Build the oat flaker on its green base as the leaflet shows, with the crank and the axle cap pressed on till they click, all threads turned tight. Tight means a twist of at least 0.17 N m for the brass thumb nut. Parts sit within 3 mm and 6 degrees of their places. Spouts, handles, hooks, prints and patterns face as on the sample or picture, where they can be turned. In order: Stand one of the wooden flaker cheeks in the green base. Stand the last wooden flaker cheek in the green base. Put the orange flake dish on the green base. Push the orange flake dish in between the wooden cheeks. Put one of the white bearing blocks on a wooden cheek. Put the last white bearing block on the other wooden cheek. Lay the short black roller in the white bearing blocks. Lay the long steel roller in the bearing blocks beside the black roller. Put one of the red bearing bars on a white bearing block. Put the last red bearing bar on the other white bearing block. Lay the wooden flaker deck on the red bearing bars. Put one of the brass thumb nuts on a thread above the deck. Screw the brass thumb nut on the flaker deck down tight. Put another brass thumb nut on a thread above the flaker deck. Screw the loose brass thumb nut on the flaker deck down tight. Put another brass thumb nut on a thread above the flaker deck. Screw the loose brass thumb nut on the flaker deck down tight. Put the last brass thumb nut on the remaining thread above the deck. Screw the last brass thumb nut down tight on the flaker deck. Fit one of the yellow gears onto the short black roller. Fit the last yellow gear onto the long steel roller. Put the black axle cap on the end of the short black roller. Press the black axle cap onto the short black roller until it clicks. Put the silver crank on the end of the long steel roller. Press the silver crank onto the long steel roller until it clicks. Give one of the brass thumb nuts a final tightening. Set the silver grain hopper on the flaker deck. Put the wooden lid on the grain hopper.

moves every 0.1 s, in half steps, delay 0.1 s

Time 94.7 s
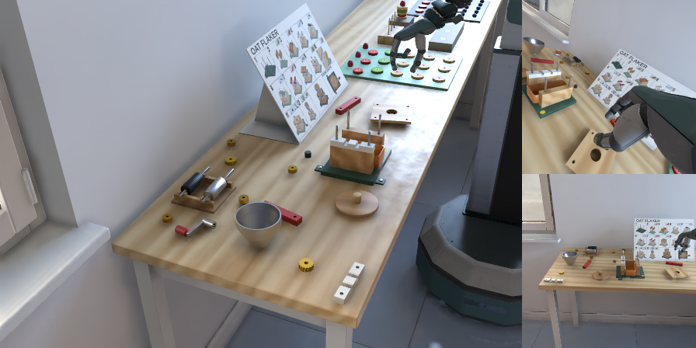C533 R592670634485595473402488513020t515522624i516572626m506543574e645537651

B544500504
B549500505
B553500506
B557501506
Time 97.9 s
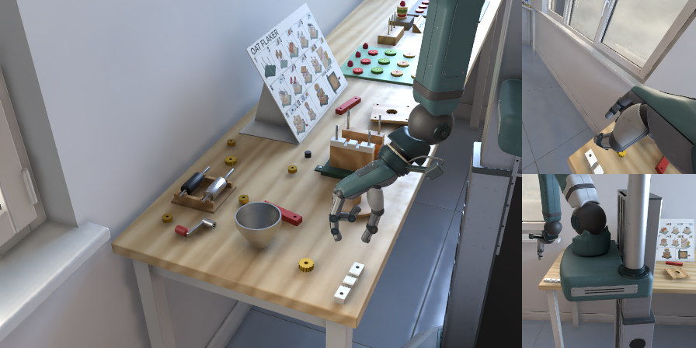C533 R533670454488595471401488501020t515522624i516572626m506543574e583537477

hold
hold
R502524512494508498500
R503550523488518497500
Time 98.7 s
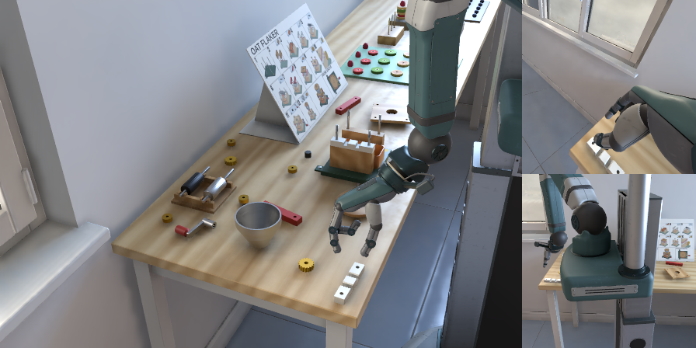C533 R534684460485591462402493521020t515522624i516572626m506543574e569552477

R508572538482526497500
R506548526487518499500
R503524514
hold
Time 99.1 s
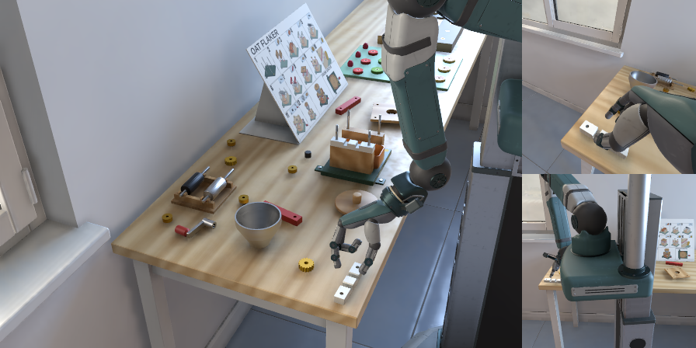C533 R535701468479586453409500541020t515522624i516572626m506543574e557571480

R499500502500500500500
hold
R499502502
R499522502
R500542500
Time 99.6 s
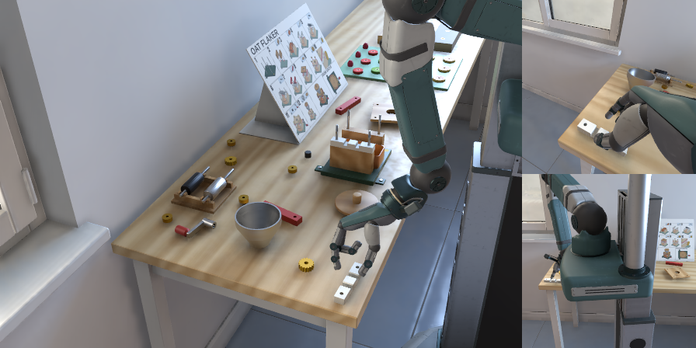C533 R535702468478586453409500542020t515522624i516572626m506543574e557571481

R500544500
R502532501
R502516501
hold
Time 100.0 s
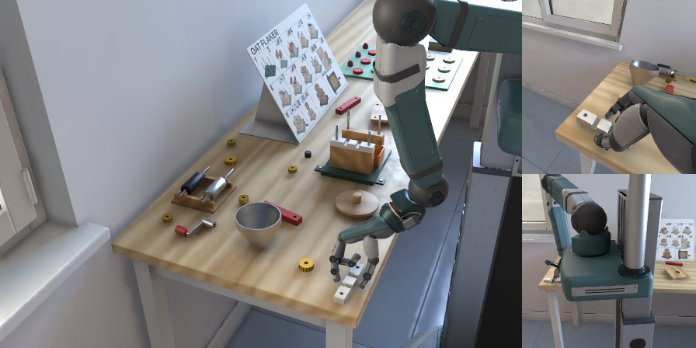C533 R535710468478586453409500542020t515522624i516572626m506543574e554580480

hold
Rt500505500i500494500
hold
Rt500505500i500494500
Rt500504500i500494500
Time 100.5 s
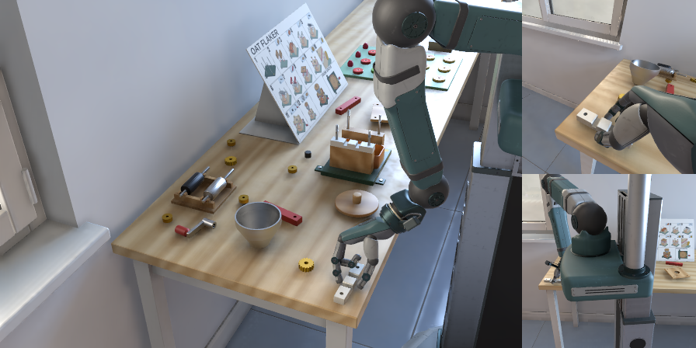C533 R535710468478586453409500542014t516526624i516567626m506543574e553581480

Rt500504500i500494500
Rt499504500i500494500
Rt499501500i500496499
Rt500506498i501492497m500500498
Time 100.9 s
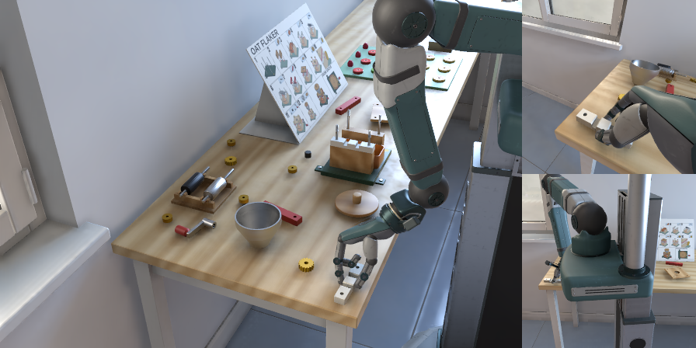C533 R535710468478586453409500542010t516529625i515563626m507543574e553581480

R500502500t501511497i502489496m500500497
Rt500509497i501492497m500500497
Rt500507498i501494498m500500497
Rt500506499i500495499m500500497
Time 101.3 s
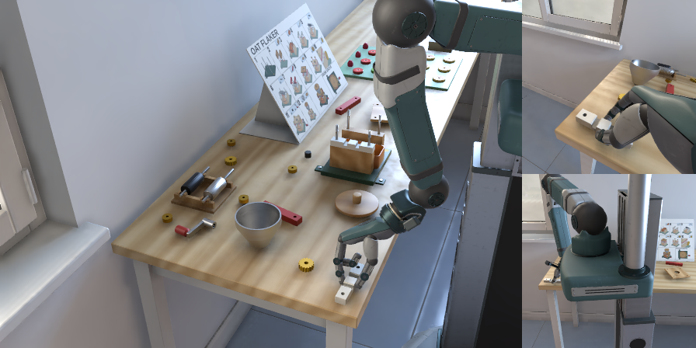C533 R535710468478586453409500542009t516529624i516561625m507544571e553581480

Rt500505499i501496499m500500497
Rm500500497
Rm500500497
R498500499505494498500
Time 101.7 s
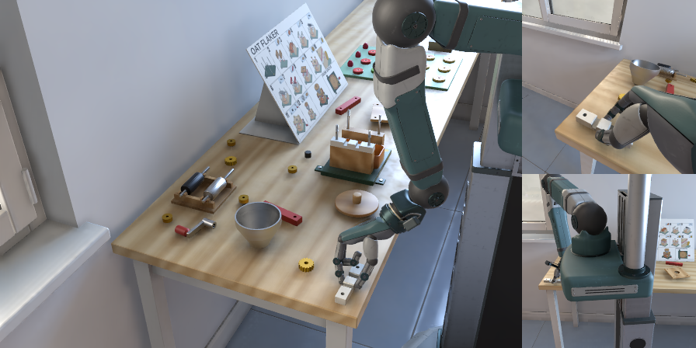C533 R535710468479586453409500542009t516529624i516562626m507544568e553581480

R496498498518484494500
R496498498525474491500
R494498498530470491500
R495498496529468493500
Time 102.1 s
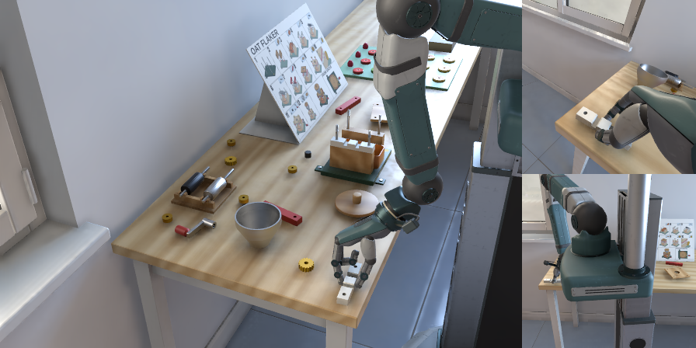C533 R535710468488592463404499529009t516529624i516562625m507544566e555577480

R498498495528468495500
R498498495526466496500
R498498495527466498500
R500498496526464500500
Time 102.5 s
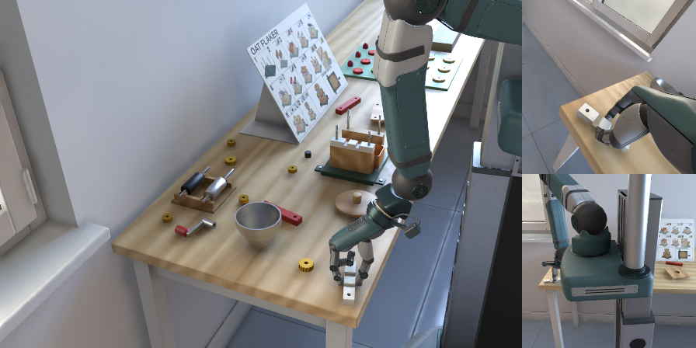C533 R535710468499598482400500504009t516529624i516562625m507544566e557571479

R500498494525464502500
R500500494524466504500
R500500494524464504500
R500500494524464506500
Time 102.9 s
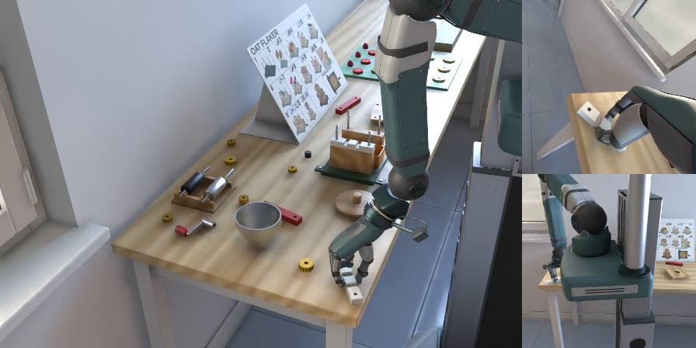C533 R535710468499600500403499478009t516529624i516562625m507544566e558569477

R502500494523466508500
R503500497522466509500
R503500497523466512500
R504500495522466514500
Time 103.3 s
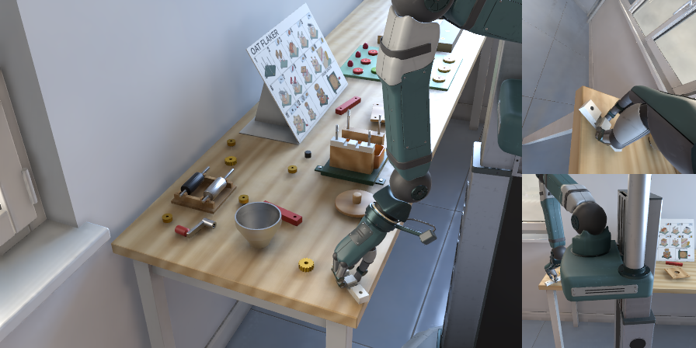C533 R535710468491598517412500453009t516529624i516562625m507544566e559569475

R504502495522466516500
R506502496521468517500
R505502498520468519500
R505502498520470519500
